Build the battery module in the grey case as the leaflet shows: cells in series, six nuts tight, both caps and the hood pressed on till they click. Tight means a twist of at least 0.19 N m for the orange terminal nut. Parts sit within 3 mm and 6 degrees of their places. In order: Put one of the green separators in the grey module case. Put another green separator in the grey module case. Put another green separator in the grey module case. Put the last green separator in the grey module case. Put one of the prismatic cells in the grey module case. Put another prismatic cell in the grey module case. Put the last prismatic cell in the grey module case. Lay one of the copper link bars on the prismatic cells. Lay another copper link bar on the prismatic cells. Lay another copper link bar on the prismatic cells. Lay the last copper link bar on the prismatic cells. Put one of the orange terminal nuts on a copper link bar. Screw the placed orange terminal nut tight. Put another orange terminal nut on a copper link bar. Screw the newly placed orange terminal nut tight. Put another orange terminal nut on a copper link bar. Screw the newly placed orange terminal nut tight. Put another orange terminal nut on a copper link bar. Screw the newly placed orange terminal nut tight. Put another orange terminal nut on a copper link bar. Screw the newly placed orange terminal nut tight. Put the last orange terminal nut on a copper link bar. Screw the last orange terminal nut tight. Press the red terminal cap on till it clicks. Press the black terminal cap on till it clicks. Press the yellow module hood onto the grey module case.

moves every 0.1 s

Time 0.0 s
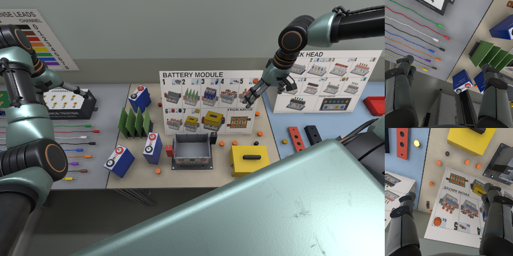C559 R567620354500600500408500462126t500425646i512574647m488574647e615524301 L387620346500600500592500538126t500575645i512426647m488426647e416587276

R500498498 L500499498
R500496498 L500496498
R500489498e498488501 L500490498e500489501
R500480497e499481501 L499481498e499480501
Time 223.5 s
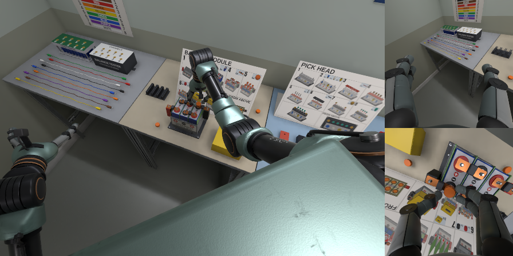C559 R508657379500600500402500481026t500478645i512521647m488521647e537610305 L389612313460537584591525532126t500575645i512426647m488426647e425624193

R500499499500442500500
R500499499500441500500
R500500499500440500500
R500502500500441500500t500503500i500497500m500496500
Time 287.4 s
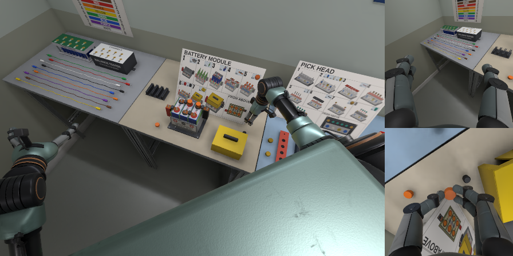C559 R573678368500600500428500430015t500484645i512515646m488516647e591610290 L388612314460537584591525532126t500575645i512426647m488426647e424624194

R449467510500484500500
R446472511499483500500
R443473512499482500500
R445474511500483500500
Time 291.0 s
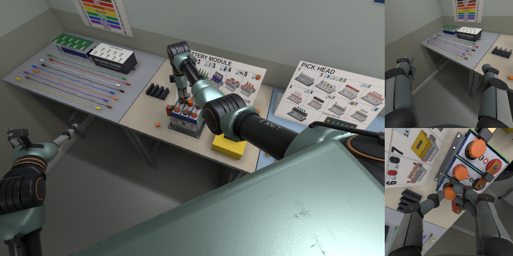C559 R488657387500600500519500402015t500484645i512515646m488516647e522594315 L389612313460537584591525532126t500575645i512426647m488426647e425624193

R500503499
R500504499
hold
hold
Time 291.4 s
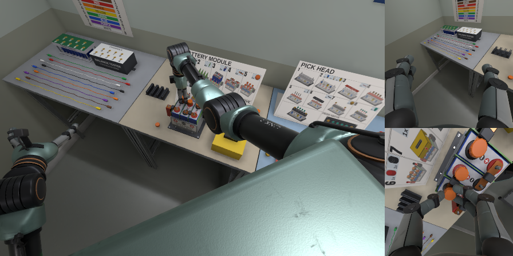C559 R487657388500600500519500402014t500484645i512515646m488516647e522594316 L388612313460537584591525532126t500575645i512426647m488426647e425624194

hold
R501500499
R501497498
R501494499
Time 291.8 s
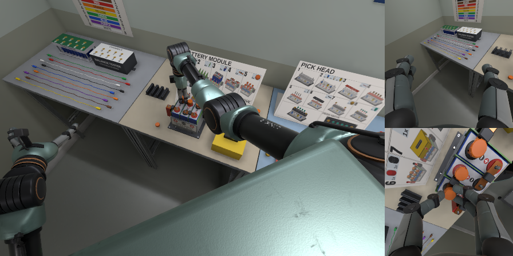C559 R488657387500600500519500402015t500484645i512515646m488516647e522594315 L388612313460537584591525532126t500575645i512426647m488426647e425624193

R501492499
R501493498
hold
hold
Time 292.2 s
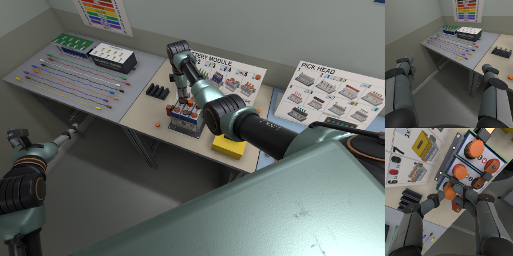C559 R488655387500600500519500402015t500484645i512515646m488516647e522595315 L389612313460537584591525532126t500575645i512426647m488426647e425624193

Rm500490496
hold
hold
R500500500
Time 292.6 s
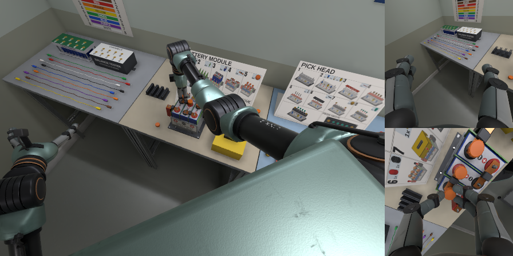C559 R488655387500600500519500402015t500484645i512515646m488516646e522595315 L389612313460537584591525532126t500575645i512426647m488426647e425624193

R500501500
R500502500
R500502500
R501503499
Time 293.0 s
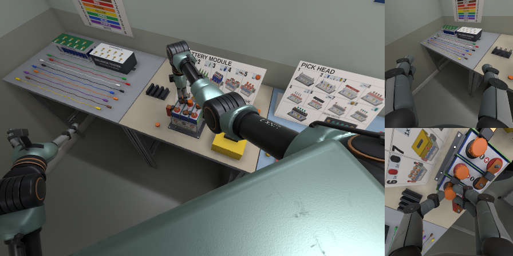C559 R487656387500600500519500402015t500484645i512515646m488516646e522593316 L389612313460537584591525532126t500575645i512426647m488426647e425624193

R501503499
R502504498
R501503499
hold
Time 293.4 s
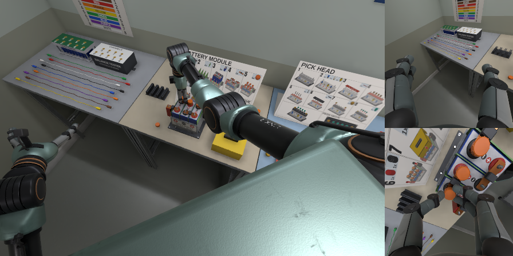C559 R487658387500600500519500402015t500484645i512515646m488516646e522593316 L389612313460537584591525532126t500575645i512426647m488426647e425624193

hold
R501500499500523500500i500493498m500491497
R501500499500547500500
R501500498500558500500
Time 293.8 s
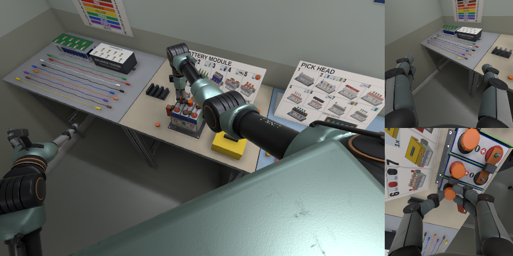C559 R487658388500600500488500401015t500484645i512515646m488516646e522593316 L389612313460537584591525532126t500575645i512426647m488426647e425624193

R501500498500560500500
R501499498500560500500
R501499498500559500500
R500499498501559500500
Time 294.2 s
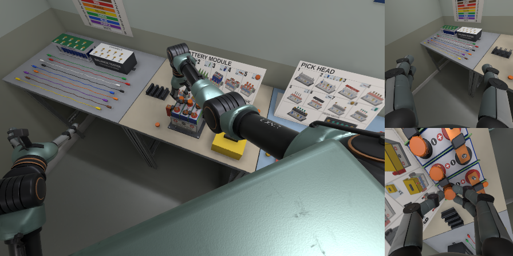C559 R487658387500600500417500444015t500484645i512515646m488515646e522594316 L389612313460537584591525532126t500575645i512426647m488426647e425624193

R500499499501559500500
R500499499500558500500
R500499499500558500500t500510496i500495498m500493497
R500499499500559500500
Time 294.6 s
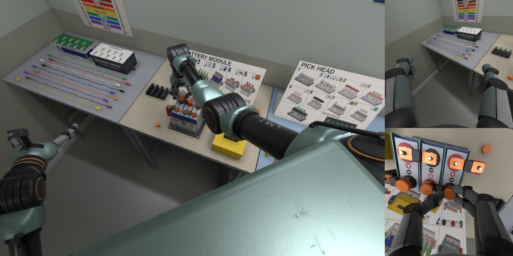C559 R487658387500600500403500525015t500483645i512515646m488515646e522594316 L389612313460537584591525532126t500575645i512426647m488426647e425624193

R500499499500559500500
R500499500500559500500
R500499500501559500500
R500498500501560500500
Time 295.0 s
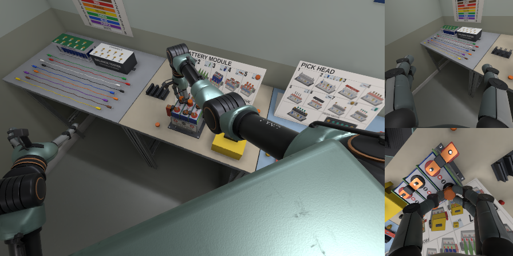C559 R487658387500600500455500589015t500483645i512514646m488515646e522594315 L389612313460537584591525532126t500575645i512426647m488426647e425624193

R500498500500560500500
R500499500500559500500
R500498500500559500500
R501498500501559500500
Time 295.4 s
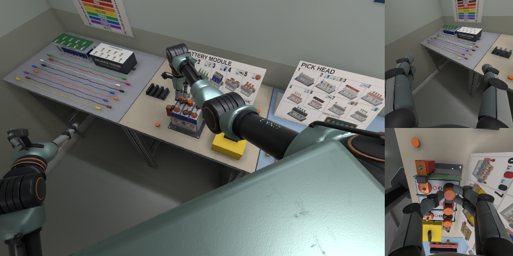C559 R487658387500600500537500593015t500483645i512514646m488515646e522593316 L389612313460537584591525532126t500575645i512426647m488426647e425624193

R501498500501559500500
R501498500500559500500
R501498500500560500500
R501498500500559500500
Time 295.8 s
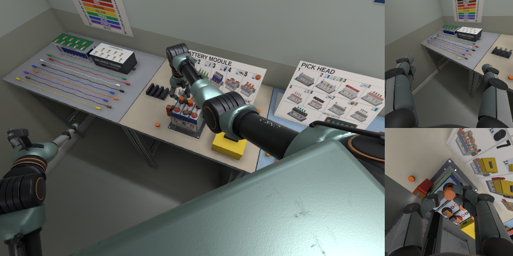C559 R487658387500600500595500532015t500483645i512514646m488515646e522593316 L389612313460537584591525532126t500575645i512426647m488426647e425624193

R501498500500559500500
R501498500500560500500
R501498500500559500500
R501498500500558500500t500509497i500495499m500493498
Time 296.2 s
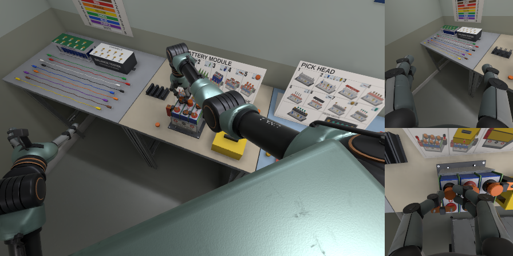C559 R487658387500600499587500450015t500484645i512515646m488516646e522593316 L389612313460537584591525532126t500575645i512426647m488426647e425624193

R501498499500525500500t500504498i500498499m500497499
R501497499500480500500t500499500i500500499m500500499
R501496498501450500500t500498500i500501500m500501500
R501495498501441500500t500497500i500502500m500502500
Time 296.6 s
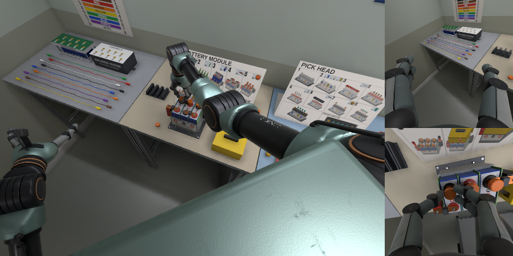C559 R487658387500600500591500459018t500482645i512516646m488518646e522593316 L389612313460537584591525532126t500575645i512426647m488426647e425624193

R501497497500441500500t500497500i500503500m500502500
R501498498499441500500
R501499498500441500500t500498500i500502500
R501499498500440500500i500502500
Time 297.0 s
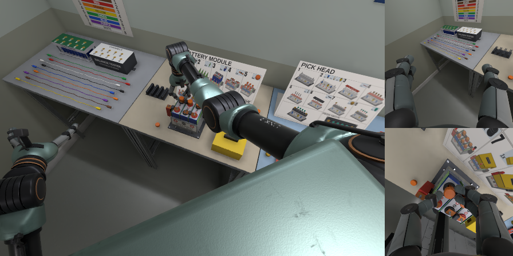C559 R487657387500600500591500542023t500479645i512519646m488520646e522593316 L389612313460537584591525532126t500575645i512426647m488426647e425624193

R502500497500442500500t500499500m500501500
R502498498500440500500
R502499498500441500500
R502499499500441500500
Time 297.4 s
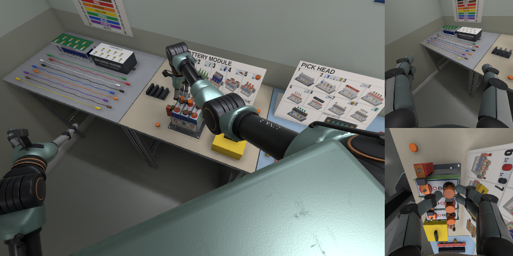C559 R487657387501600500528500596025t500479645i512520646m488520646e522594315 L389612313460537584591525532126t500575645i512426647m488426647e425624193

R502499499500441500500
R502499499500440500500
R501499499500442500500
R501499499500441500500
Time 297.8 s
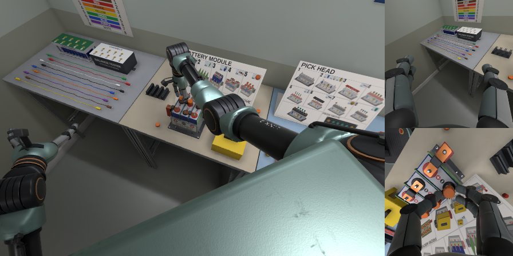C559 R487657387500600501447500585025t500479645i512520646m488521646e522594315 L389612313460537584591525532126t500575645i512426647m488426647e425624193

R502499499499440500500
R502499499499441500500
R501499500500441501500
R501499500500441501500
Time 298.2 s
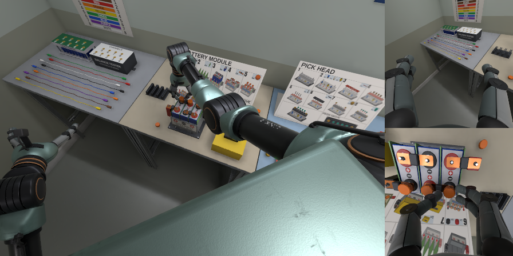C559 R487657387500600500401500516025t500479645i512520646m488521646e522594315 L389612313460537584591525532126t500575645i512426647m488426647e425624193

R501498499500440500500
R501498499500440500500
R500499499500441500500
R500500500500440500500
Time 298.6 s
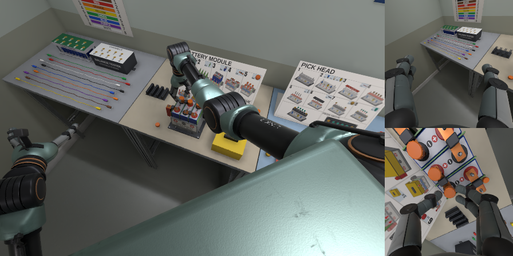C559 R487657387500600500424500435025t500479645i512520646m488521646e522593316 L389612313460537584591525532126t500575645i512426647m488426647e425624193

R500500499500441500500
R501500499500441500500t500505500i500496500m500496500
R501500498500440501500
R500500499500452501500t500505500m500496500
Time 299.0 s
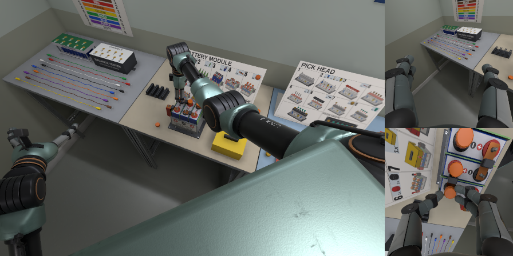C559 R487658388500600500499500400020t500482645i512518646m488518646e522593316 L389612313460537584591525532126t500575645i512426647m488426647e425624193

R501500499500475500500t500505500i500499500m500496500
R501499499500492500500t500502499m500499500
Rt500505498i500496499m500497499
Rt500508497i500493498m500494498
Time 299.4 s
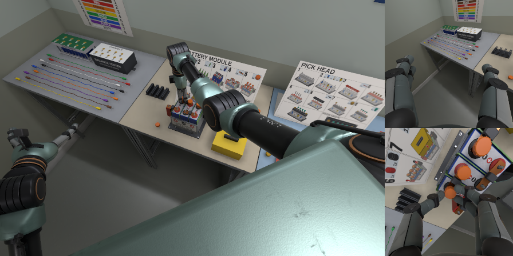C559 R487658388500600499522499402017t500484645i512518646m488517647e522592316 L389612313460537584591525532126t500575645i512426647m488426647e425624193

R501499498501511500500t500509496i500492497
R502499498501533500500m500493498
R502499498500551500500t500509497m500492498
R502499498500559500500t500506498i500495499m500495498
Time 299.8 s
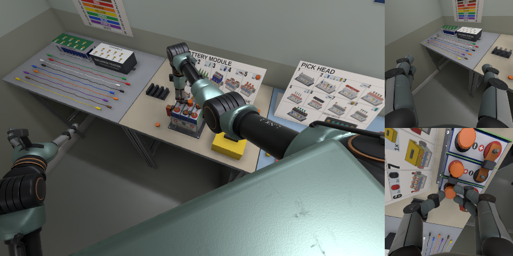C559 R487658388500600500482500402015t500485645i512516646m488516646e522593316 L389612313460537584591525532126t500575645i512426647m488426647e425624193

R501499498500560500500t500507498m500494498
R501499498500559500500t500508497i500494499
R501499498500560500500t500509496i500493498
R501499498500560500500m500494498
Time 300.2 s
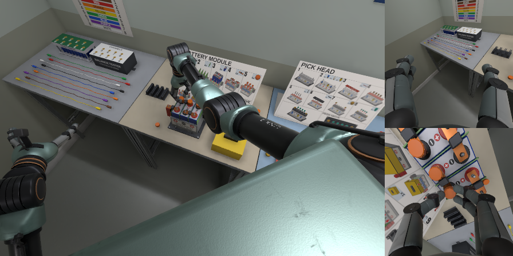C559 R487658387500600500414500449015t500484645i512516646m488516646e522594315 L389612313460537584591525532126t500575645i512426647m488426647e425624193

R500499498500560500500
R500499498500558500500t500509497
R500499499500560500500i500494498
R500499499500559500500
